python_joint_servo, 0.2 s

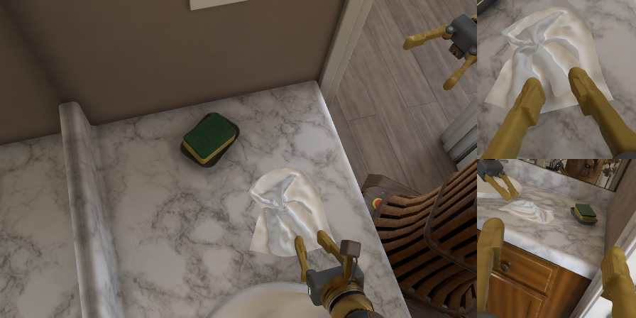R joints 112 45 43 146 132 -43 -49, 351 -9 141, 45 89 -8, 89 -45 -1, 100. L joints 105 107 65 118 125 40 -57, 388 403 43, 58 -58 -58, -71 -71 0, 27. Torso joints 347. Camera 422 655 841, 19 -38 -91, -86 -50 3
right.servo_j([1.957, 0.777, 0.756, 2.545, 2.312, -0.747, -0.855])
right.gripper.move(0.100)
left.servo_j([1.826, 1.873, 1.126, 2.052, 2.174, 0.694, -1.001])
left.gripper.move(0.027)
torso.move(0.347)

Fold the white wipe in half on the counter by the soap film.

left.servo_j([1.827, 1.856, 1.068, 2.033, 2.200, 0.656, -1.059])
